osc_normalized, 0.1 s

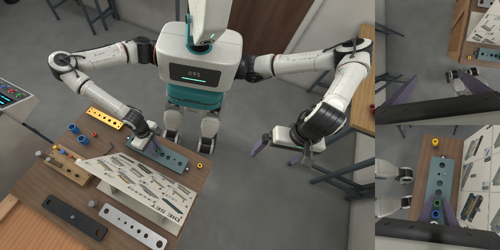R 383 -120 44, 8 27 -96, 96 -28 0, 28. L 407 330 298, 0 0 -100, 0 -100 0, 128. Base. Camera 678 58 910, -47 -6 -88, -19 98 4

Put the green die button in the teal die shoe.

[0.000, 0.000, 0.000, 0.000, 0.000, 0.000, 0.49, 0.000, 0.000, 0.000, 0.000, 0.000, 0.000, -1.00, 0.000, 0.000, 0.000]
